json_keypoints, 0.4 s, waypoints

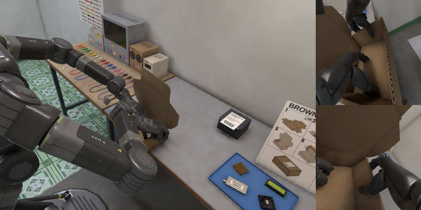R 462 -224 854, 17 -16 -97, 76 -60 23, 59, tips 19 6 124, 24 80 126, 6 80 126, -10 40 66, -22 39 60. L 469 -59 815, 1 -2 -100, -33 95 -2, 91, tips 16 8 124, 24 -97 126, 6 -99 124, -10 -40 65, -21 -40 58. Base. Camera -13 -678 1555, 57 55 -61, 72 -69 6
{"right": {"points": [441.1, -205.7, 970.9, 431.6, -200.4, 845.1, 492.0, -248.1, 863.4], "thumb": [19.2, 5.8, 124.4], "index": [23.6, 79.5, 125.5], "middle": [6.0, 80.2, 125.7], "ring": [-10.0, 40.0, 66.1], "little": [-21.7, 38.9, 59.9]}, "left": {"points": [468.0, -57.4, 935.3, 451.0, -6.9, 814.3, 487.3, -112.0, 816.4], "thumb": [15.8, 8.1, 123.6], "index": [23.6, -97.0, 125.9], "middle": [6.1, -99.1, 124.3], "ring": [-9.8, -40.2, 64.8], "little": [-21.3, -39.6, 58.5]}, "base": [0.0, 0.0, 0.000]}

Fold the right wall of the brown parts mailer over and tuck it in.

{"right": {"points": [442.7, -207.6, 973.4, 438.3, -210.2, 849.2, 488.9, -247.9, 865.3], "thumb": [15.4, 12.3, 124.4], "index": [23.7, 79.3, 125.5], "middle": [5.9, 80.1, 125.9], "ring": [-10.1, 40.0, 65.6], "little": [-21.5, 38.9, 59.9]}, "left": {"points": [466.4, -54.6, 923.6, 451.0, -10.0, 803.2, 482.1, -100.9, 803.9], "thumb": [14.8, 4.1, 124.4], "index": [23.6, -96.7, 125.9], "middle": [6.1, -97.8, 125.4], "ring": [-9.8, -40.2, 65.0], "little": [-21.1, -39.6, 58.5]}, "base": [0.0, -0.1, 0.000]}
